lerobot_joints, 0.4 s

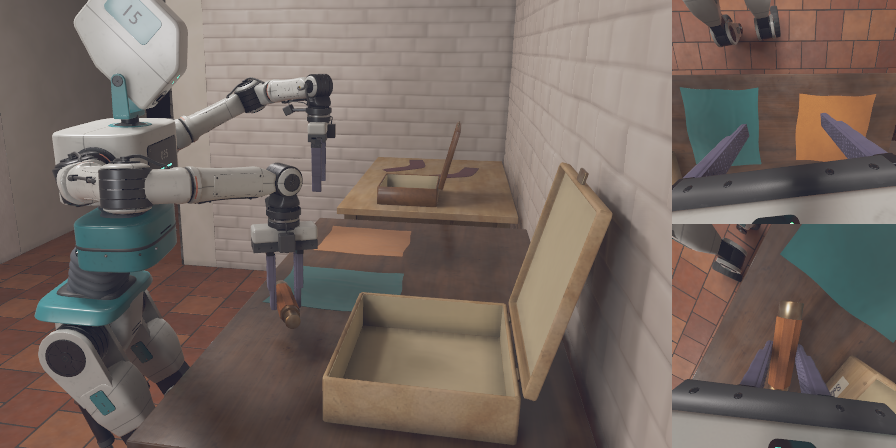R joints 103 53 -104 95 -82 85 -66, 486 -296 907, 0 0 -100, 96 29 0, 39. L joints 119 32 -103 79 -67 97 -134, 513 186 1058, 0 0 -100, 0 100 0, 128. Torso joints 322. Base. Camera 667 -1469 1416, -6 96 -28, 100 7 0
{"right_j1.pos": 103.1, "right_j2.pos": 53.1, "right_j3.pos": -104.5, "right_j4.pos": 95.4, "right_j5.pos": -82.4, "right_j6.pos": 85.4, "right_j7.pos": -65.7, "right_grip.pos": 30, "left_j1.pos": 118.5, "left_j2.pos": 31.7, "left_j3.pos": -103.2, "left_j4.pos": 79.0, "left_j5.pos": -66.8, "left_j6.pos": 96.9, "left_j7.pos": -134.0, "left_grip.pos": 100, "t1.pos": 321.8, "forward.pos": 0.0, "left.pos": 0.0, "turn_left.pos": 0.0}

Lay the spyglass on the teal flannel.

{"right_j1.pos": 102.0, "right_j2.pos": 37.8, "right_j3.pos": -103.1, "right_j4.pos": 86.4, "right_j5.pos": -80.4, "right_j6.pos": 85.1, "right_j7.pos": -85.0, "right_grip.pos": 23, "left_j1.pos": 118.6, "left_j2.pos": 31.7, "left_j3.pos": -103.2, "left_j4.pos": 79.1, "left_j5.pos": -66.8, "left_j6.pos": 96.9, "left_j7.pos": -134.0, "left_grip.pos": 100, "t1.pos": 321.4, "forward.pos": 0.0, "left.pos": 0.0, "turn_left.pos": 0.0}
